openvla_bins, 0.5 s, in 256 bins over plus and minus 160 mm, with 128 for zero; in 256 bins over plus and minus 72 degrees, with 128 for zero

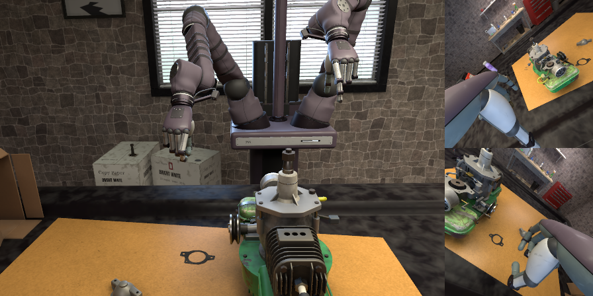R -99 33 932, 3 94 34, -11 34 -93, 13, tips 15 20 122, 16 61 122, 7 35 79, -9 32 70, -22 32 62. L 320 -157 959, 3 95 32, 3 -32 95, 82, tips 15 25 137, 15 -109 141, 7 -35 80, -9 -32 70, -22 -32 63. Camera 1316, -3 -95 -32

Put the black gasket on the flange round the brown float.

124 211 85 128 131 128 29 128 128 128 128 129 128 128 128 128 128 128 128 128 128 128 128 128 128 128 128 128 184 128 128 128 128 128 128 128 128 128 128 128 128 128 128 128
